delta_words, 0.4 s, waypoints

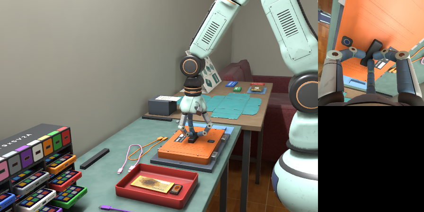R 112 392 1023, 1 100 0, -92 1 39, 17, tips 0 -23 133, 12 7 133, -11 6 133. Base. Camera 445, -1 26 96, 100 3 0

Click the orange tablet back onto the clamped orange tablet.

R right 3 near 1 tipleft 1 close 11t500500500i492496500m507496499 B500500500
